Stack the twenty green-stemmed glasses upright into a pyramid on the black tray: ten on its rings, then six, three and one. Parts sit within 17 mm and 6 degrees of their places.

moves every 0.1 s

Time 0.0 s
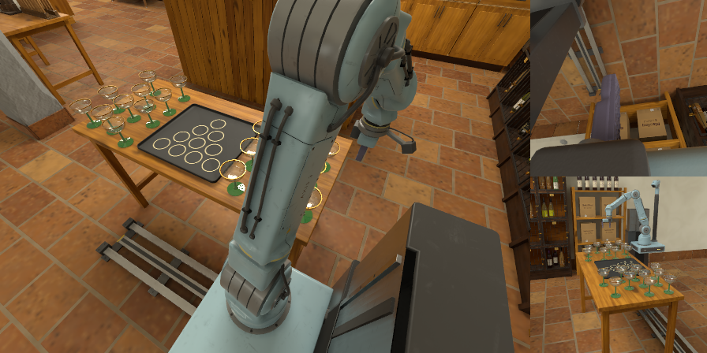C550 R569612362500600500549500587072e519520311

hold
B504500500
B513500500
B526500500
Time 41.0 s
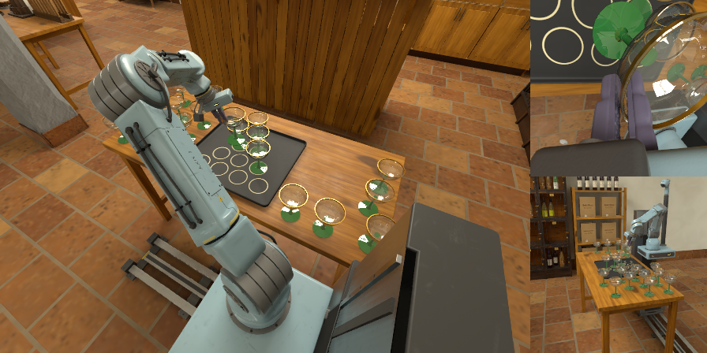C550 R465626421540592500592460501006e444553344

R504549506
R507545503
R505534501
R502517500
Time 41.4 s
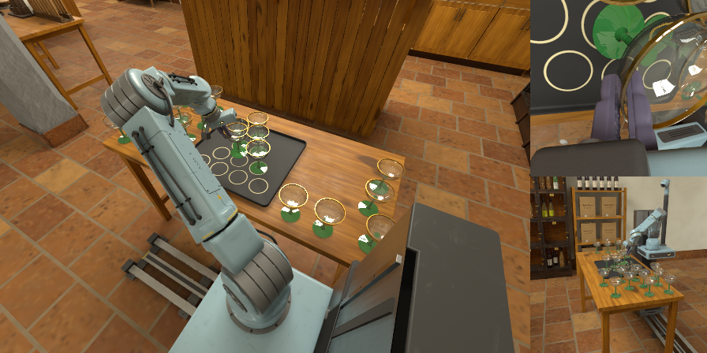C550 R467645423540592501592460501006e442561350

R501504500
R500500499
hold
hold
hold
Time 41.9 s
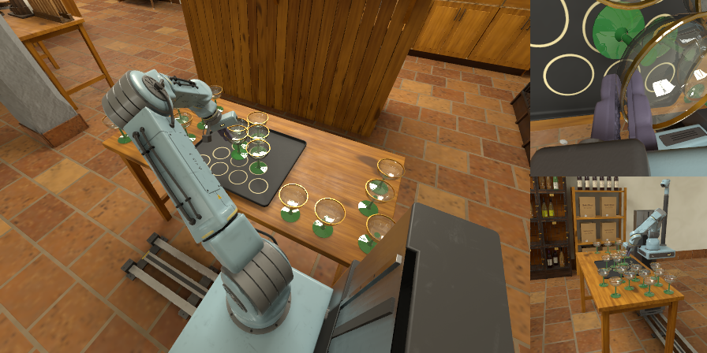C550 R467646423540592501592460501006e441561350

R499505499
R499511497501500501500
R499515498
R499514499
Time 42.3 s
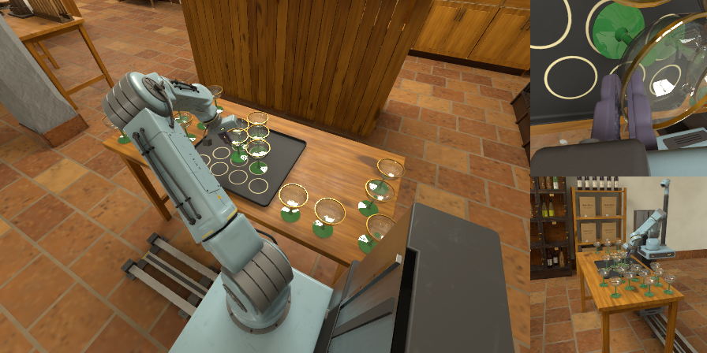C550 R467651423539592502592461501006e441563351

R499512499
R500508499
hold
hold
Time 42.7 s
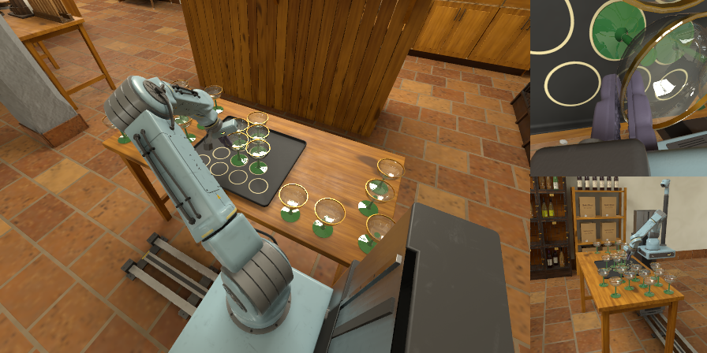C550 R467654422539592502592461501006e440565351

hold
R500500500500500500520
hold
hold
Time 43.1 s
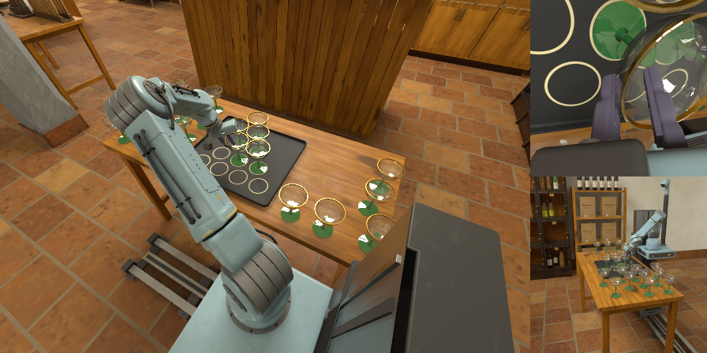C550 R467654422539592502592461501026e440565351

hold
hold
hold
R496495500
R489484500
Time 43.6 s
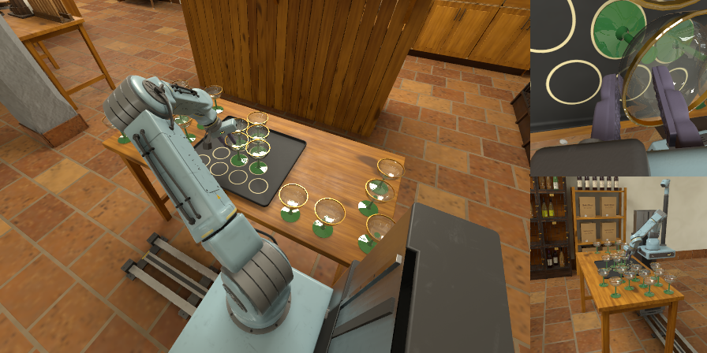C550 R465653422539592501592461501026e440564351

R486474500
R487468499
R500470497e503486489
R518477493e508483491
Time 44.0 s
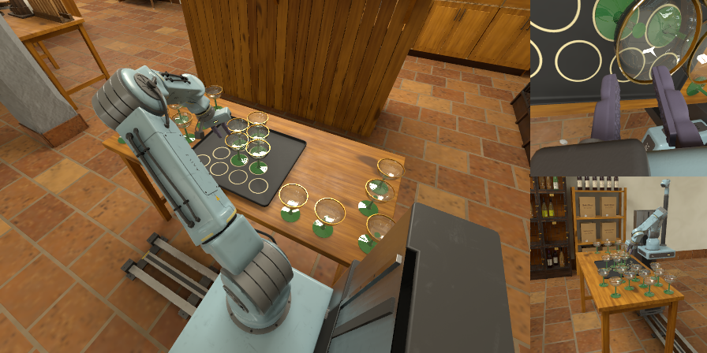C550 R463640421539592502592461501026e440559346

R535484490e515480494
R546489488e519479496
R550493487
R551495487
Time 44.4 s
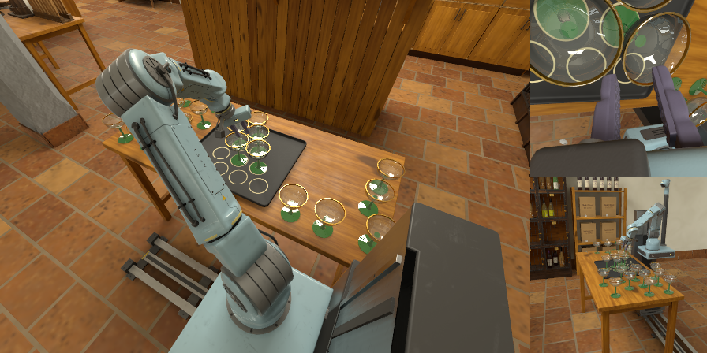C550 R481636417539592502592461501026e448550344

R551497487
R551498487
R551499486
R551499486
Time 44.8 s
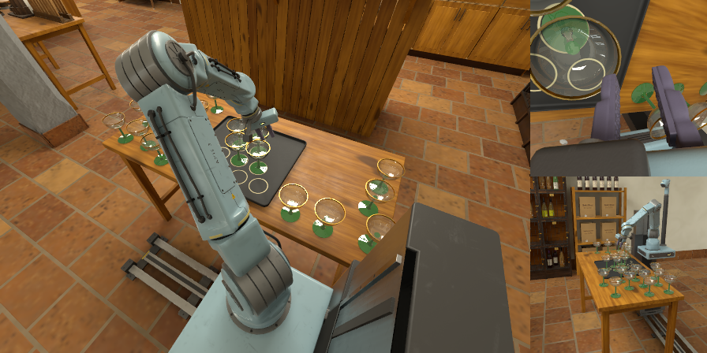C550 R506635410539592502592461501026e459544345

R552500486
R553501487
R551501487
R551501487
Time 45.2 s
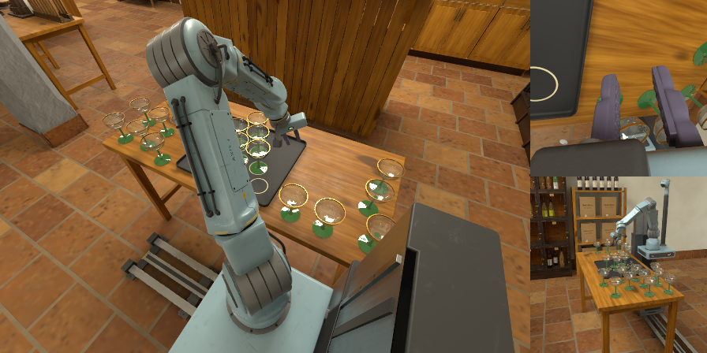C550 R526635405539592501592461501026e471540347

R551502486
R552502486
R551502487
R551502487e531501507
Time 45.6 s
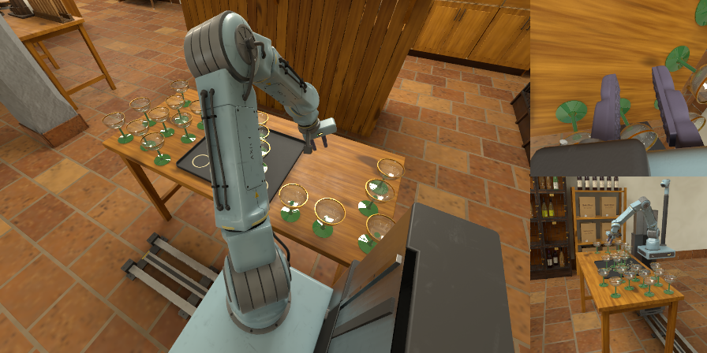C550 R552636398538592501592462501026e486538350

R552502487
R552502487
R552502487
R551503486499500499500
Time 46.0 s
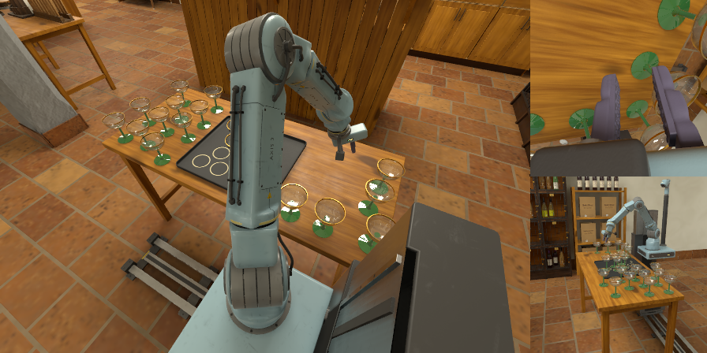C550 R575637392539592501592461501026e501539352

R551503487
R551505487
R545506488
R535508491
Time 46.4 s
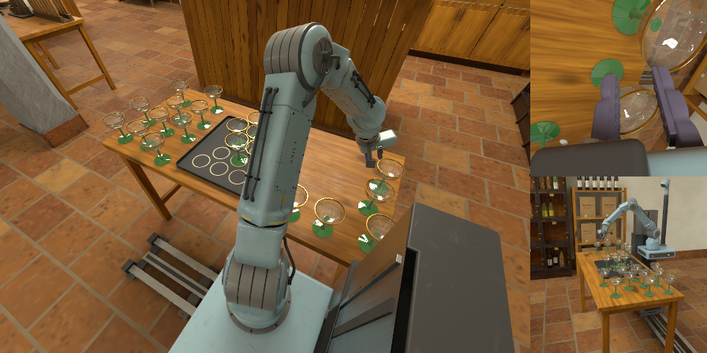C550 R595640386539592500592461502026e518542353

R522507495
R509504498
hold
hold
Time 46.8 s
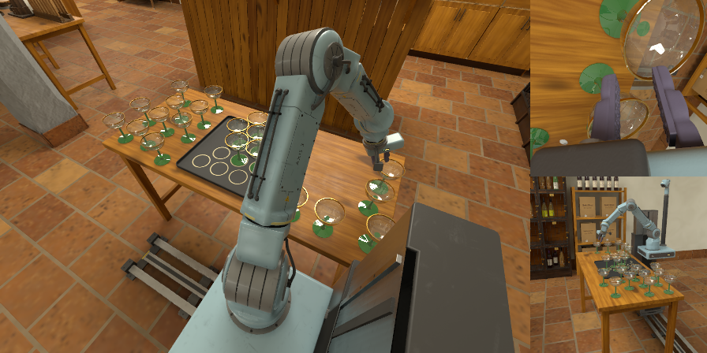C550 R599641385539592500592461502026e523544353

hold
R503509500
R506519500
R509526501
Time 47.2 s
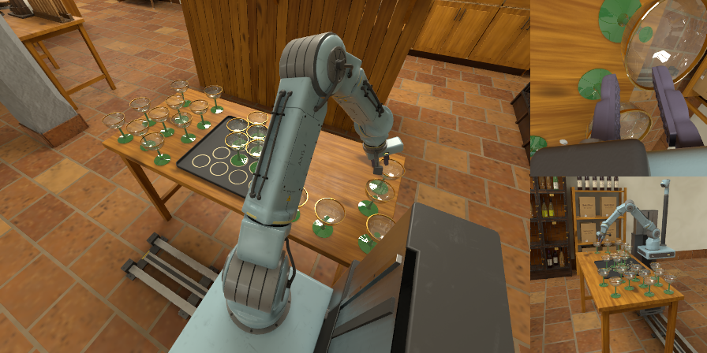C550 R601647385539592500592461502026e525546355

R509527501
R510523500
R509515501
R506507500
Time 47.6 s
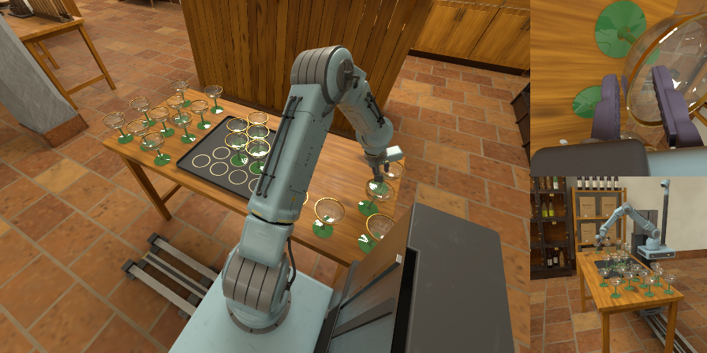C550 R605655385539592500592461501026e531552358

R502502500
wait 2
R500501500
R500502499
hold
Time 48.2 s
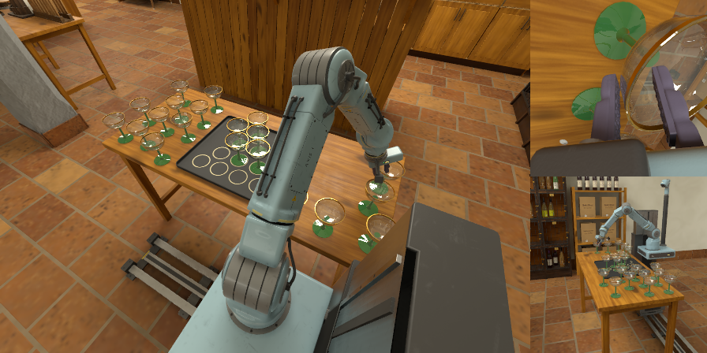C550 R606656385539592500592461502026e531553358

hold
hold
R500500500500500500473
hold
hold
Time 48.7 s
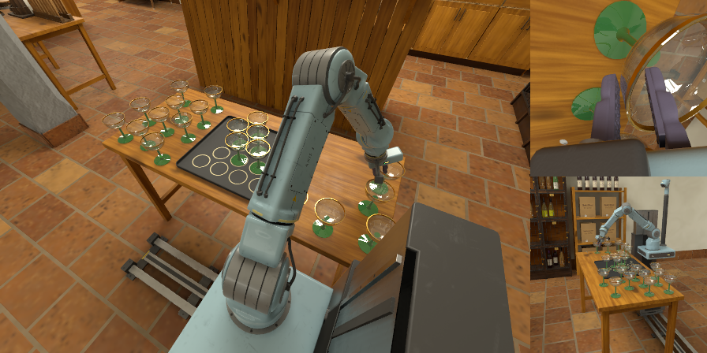C550 R606656385539592500592461501015e531553358

hold
hold
hold
R497495501
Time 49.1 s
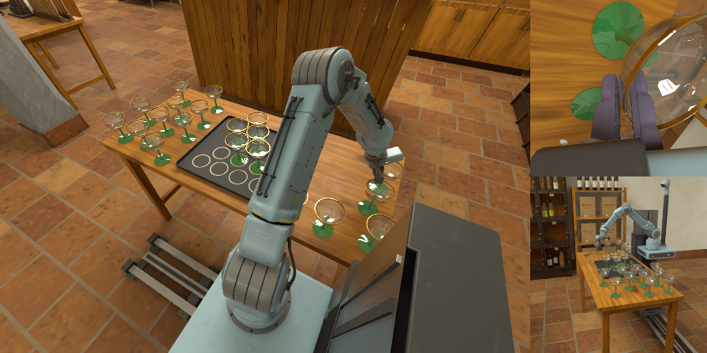C550 R606656385540592500592460501009e531553359

R490485504
R479475507
R466470511
R457472513
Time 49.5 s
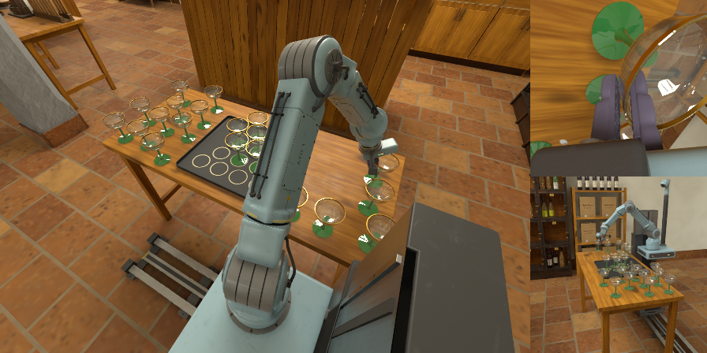C550 R597647388539592501592461501009e522547356

R453474514
R452477514
R453480515e458489494
R451481515e459492493
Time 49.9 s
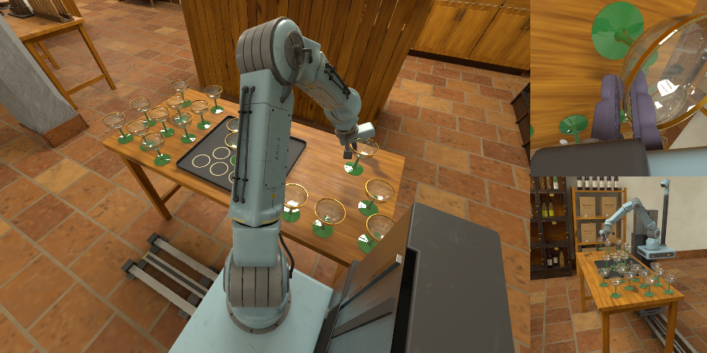C550 R576636395539592500592461501009e503540354

R450483515e461493491
R450484515e464494491
R450485516e466496491
R450487516e467498491
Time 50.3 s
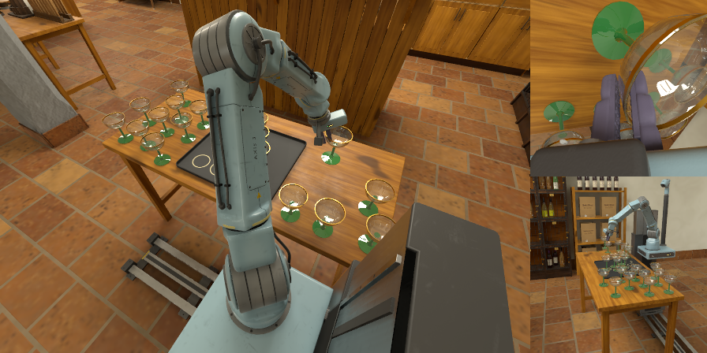C550 R554629401539592501592461501009e487538350

R450489516
R449489516
R449490515
R448490516
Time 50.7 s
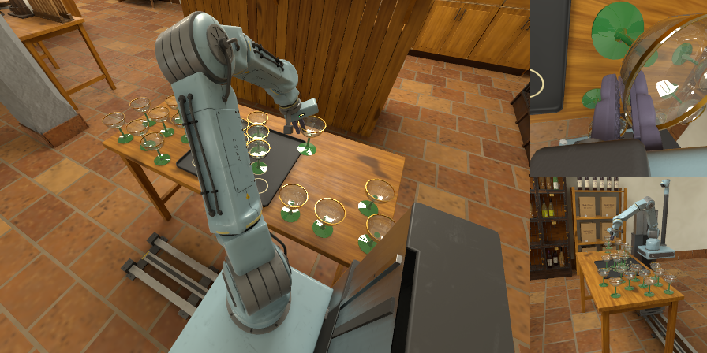C550 R531624408539592501592461501009e474538346

R449491516
R450492516
R448493516
R448494516
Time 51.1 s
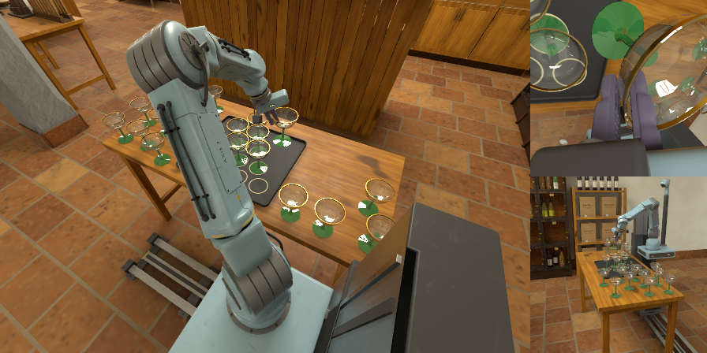C550 R511621415540592501592460501009e464540344

R449494516e476512500
R449494516
R448495516
R449497516
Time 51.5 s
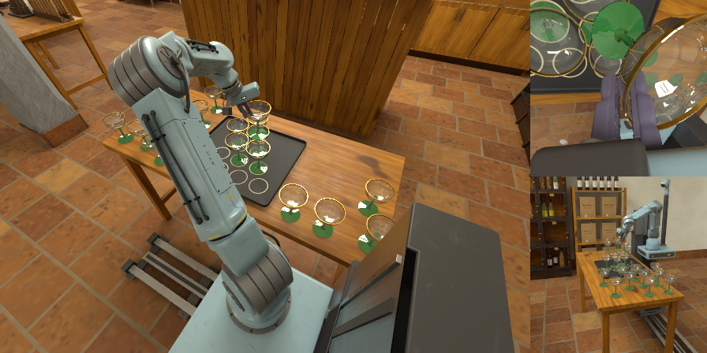C550 R486618423540592500592460501009e454546345

R448497516
R448499516500499499500
R448500516
R449504516
